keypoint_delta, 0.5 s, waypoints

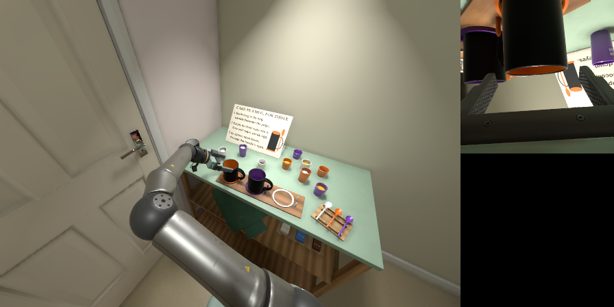R -19 544 599, 77 56 29, -36 0 93, 104. Camera 668, 0 63 78, 100 0 0

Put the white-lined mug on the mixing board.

R493453564387584431439583457
